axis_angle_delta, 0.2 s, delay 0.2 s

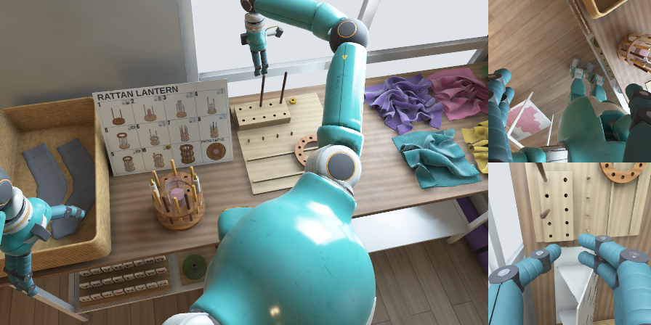R 447 -502 281, -16 1 -99, -79 60 13, 19, tips 0 -19 145, 12 18 147, -12 17 147. L 327 273 496, 0 -1 -100, 27 -96 1, 126, tips 0 75 145, 12 -74 147, -12 -74 147. Base. Camera -57 245 1162, 30 -42 -85, -78 -63 4

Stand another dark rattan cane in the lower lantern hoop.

right position: 1.0 -4.3 -4.2; rotation: -0.37 -0.04 -0.93 1.0; gripper: 1.9; thumb: 0.0 0.0 0.0; index: 0.0 0.0 0.0; middle: 0.0 0.0 0.0
left position: 0.0 0.0 0.0
base: 0.0 0.0 0.0
